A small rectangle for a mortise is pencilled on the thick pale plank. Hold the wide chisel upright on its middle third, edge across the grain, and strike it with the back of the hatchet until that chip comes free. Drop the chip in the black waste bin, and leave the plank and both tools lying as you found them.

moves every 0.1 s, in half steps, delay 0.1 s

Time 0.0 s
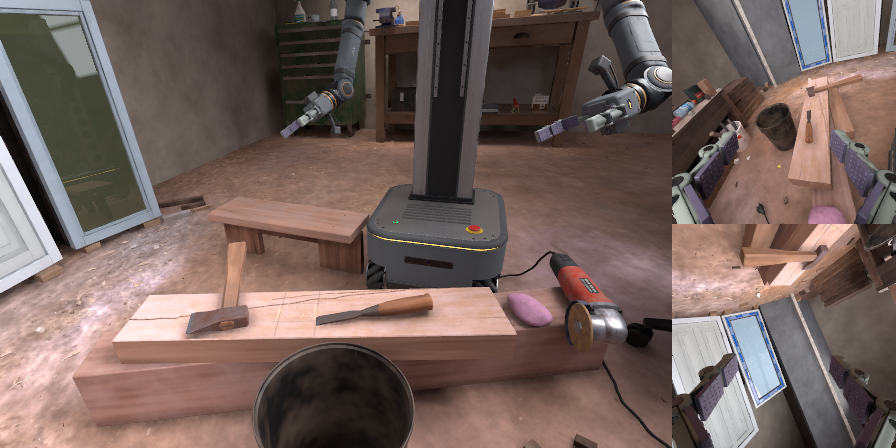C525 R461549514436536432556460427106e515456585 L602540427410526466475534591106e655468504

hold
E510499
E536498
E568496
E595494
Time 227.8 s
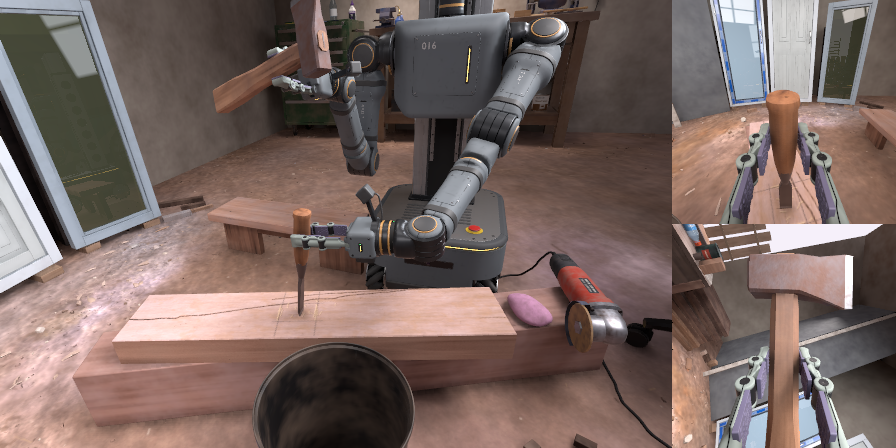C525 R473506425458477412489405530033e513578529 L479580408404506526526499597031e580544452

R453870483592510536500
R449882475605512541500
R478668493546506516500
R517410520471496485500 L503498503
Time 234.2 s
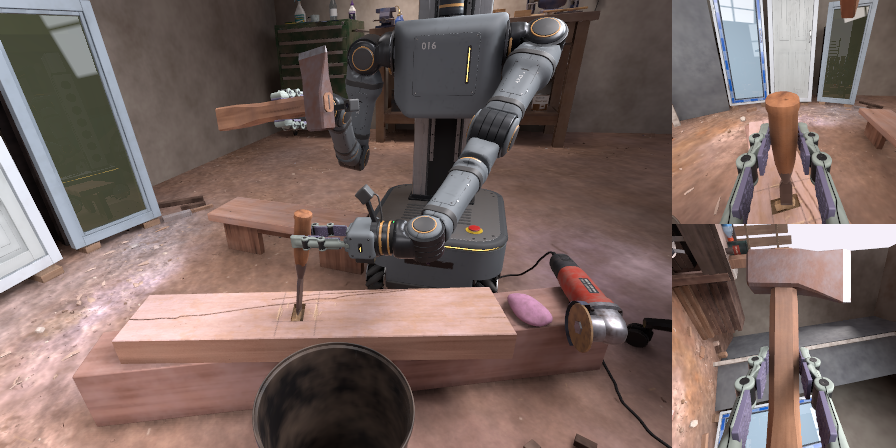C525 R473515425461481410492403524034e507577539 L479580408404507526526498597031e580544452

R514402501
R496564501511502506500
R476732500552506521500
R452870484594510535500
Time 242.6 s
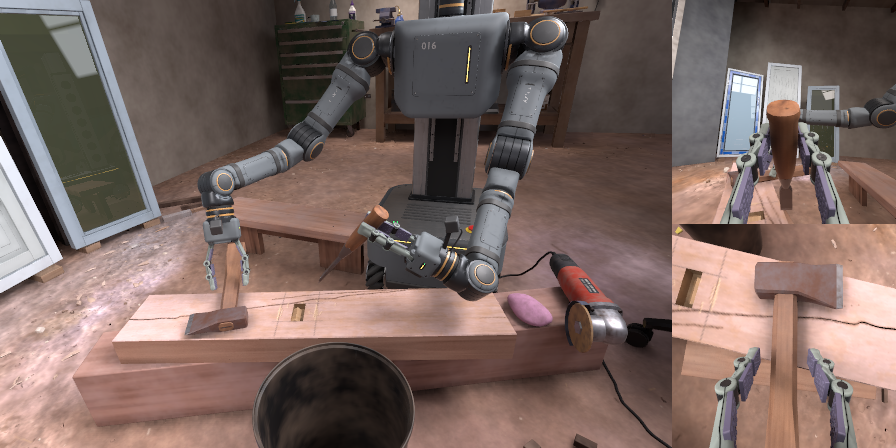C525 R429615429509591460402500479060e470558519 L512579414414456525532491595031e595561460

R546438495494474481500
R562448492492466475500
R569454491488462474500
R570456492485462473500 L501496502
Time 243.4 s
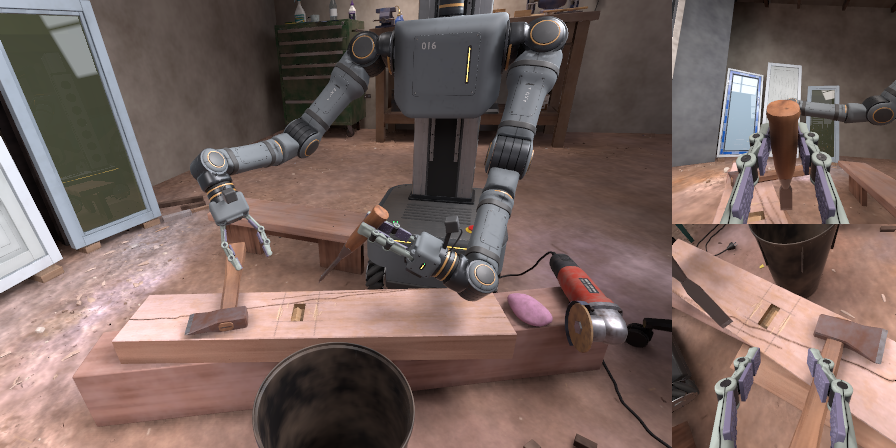C525 R448600427546578458419518444060e468556518 L512579414414456525531491595031e595561460

R577458494476466473500
R578460493476466473500
R578460493476466473500
R578460493475466471500
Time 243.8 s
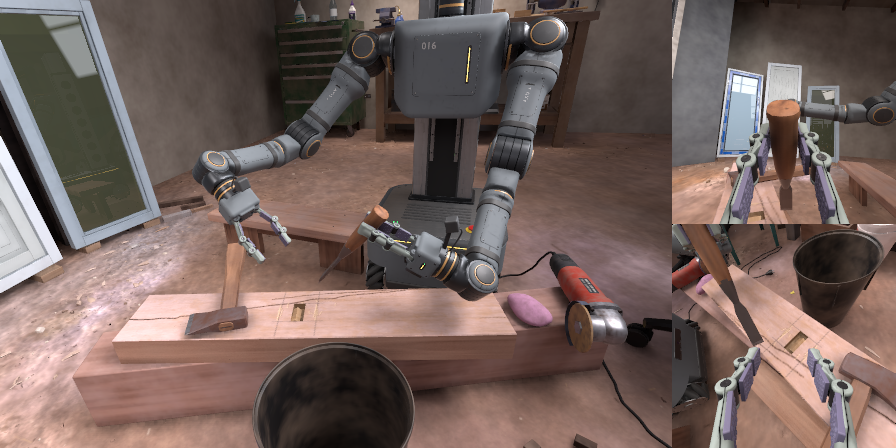C525 R461594425564565459434520427060e470557516 L512579414414456525531491595031e595561460

R578460493475468471500
R578458493475468471500
R578460493475470471500
R578460493472470471500
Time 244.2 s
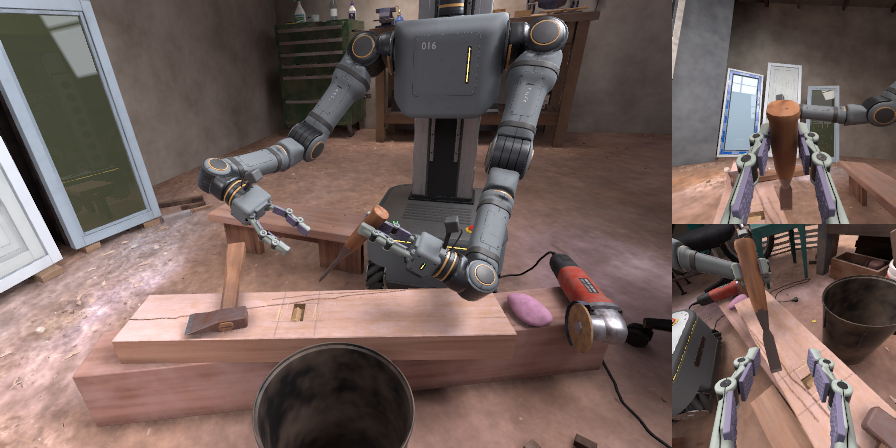C525 R473588424580548465451518414060e473558512 L512579414414456525531491595031e595561460

R578462493472474471500
R577468491472478474500
R574474491476482478500
R566488490484488485500
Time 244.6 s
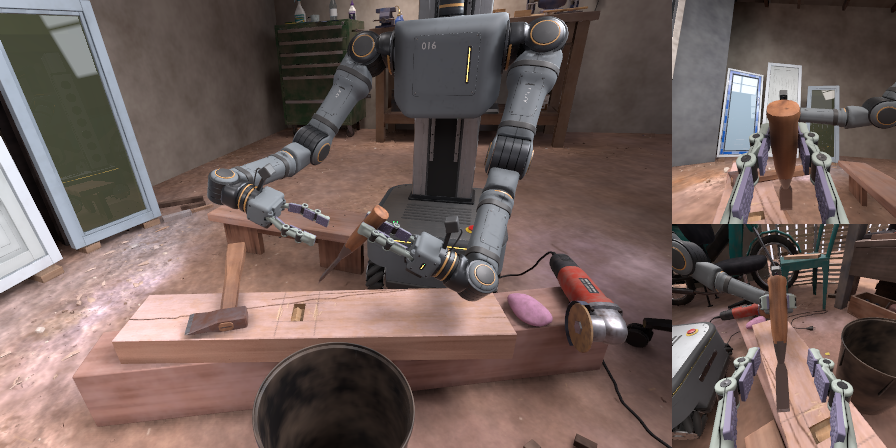C525 R486583422591530470466511407060e477560508 L512579414414456525531491595031e595561460

R555498490
R537502491
hold
hold
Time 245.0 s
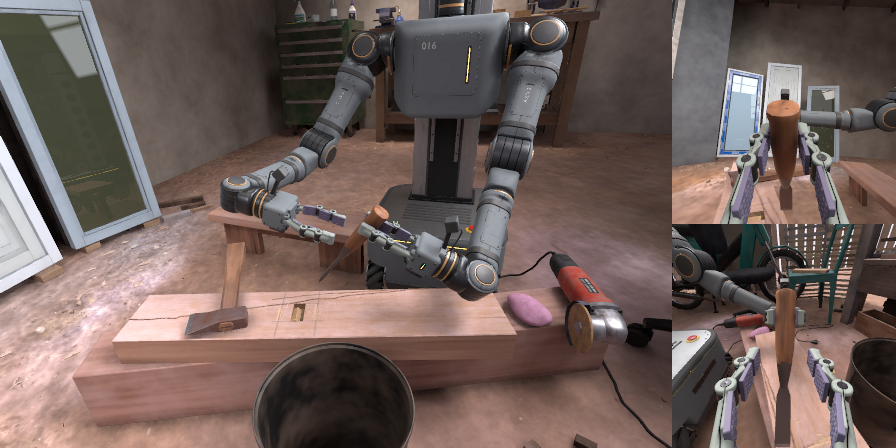C525 R493583421592526472469509405060e481562507 L512579414414456525531491595031e595561460

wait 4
R500500500
hold
hold
R501498502
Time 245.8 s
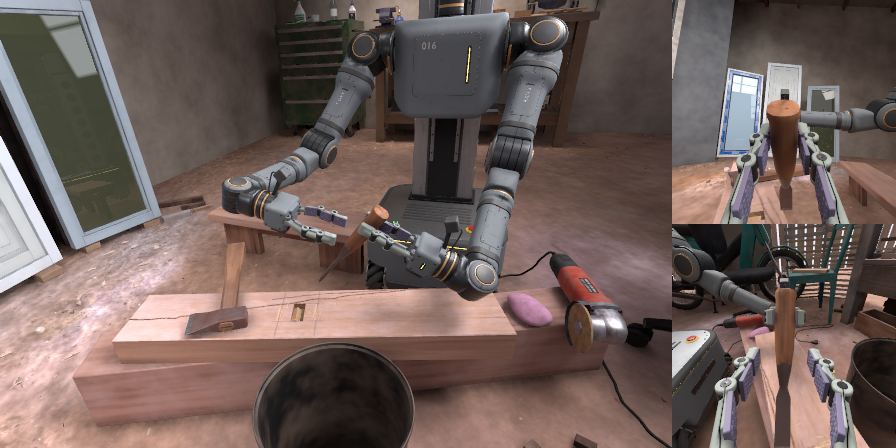C525 R493583421592526472469509405060e481562507 L512579414414456525531491595031e595561460

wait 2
R510500499500500500486
R520502496
R532504491
R538506488
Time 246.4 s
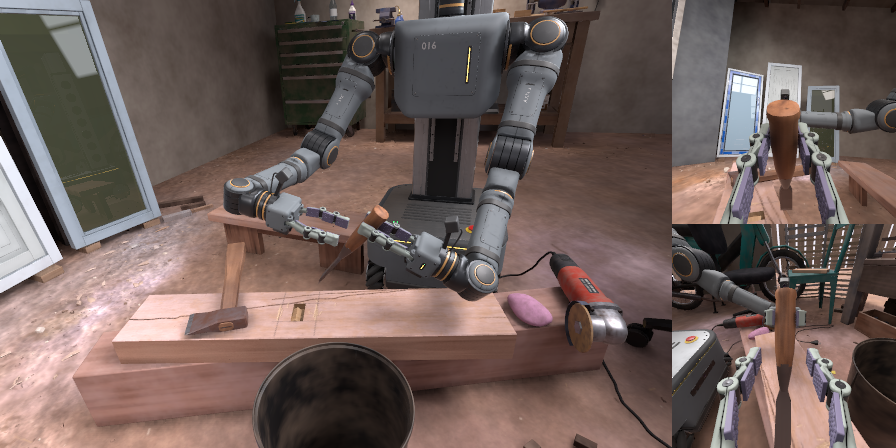C525 R495584420592526472469509405047e482562507 L512579414414456525531491595031e595561460

R540506489
R540506489
R538506488
R533506490
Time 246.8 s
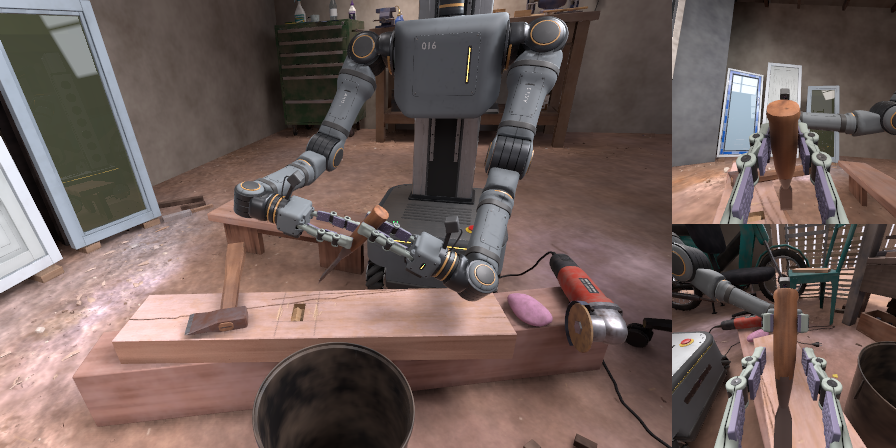C525 R501585418592526472469509405046e486564506 L512579414414456525531491595031e595561460

R522502494
hold
hold
R501498502498500501460
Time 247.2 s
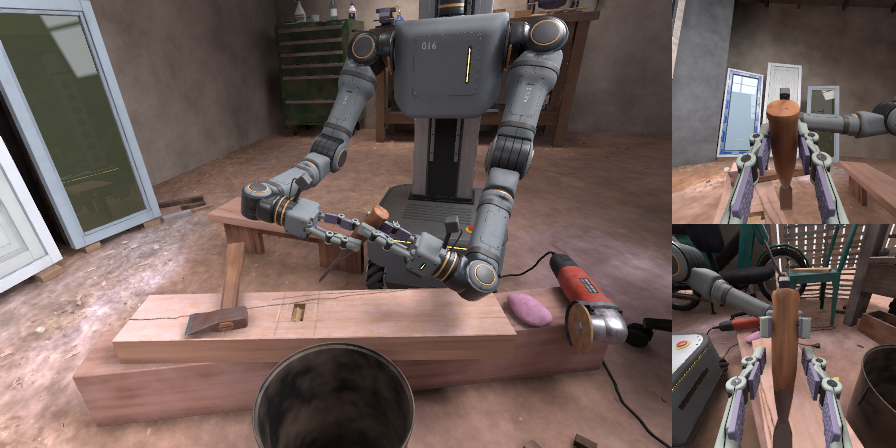C525 R504586417592526472469509405046e488565506 L512579414414456525531491595031e595561460

R501498502498500501460
R501498502500500500460
hold
R500498500500500500463
hold
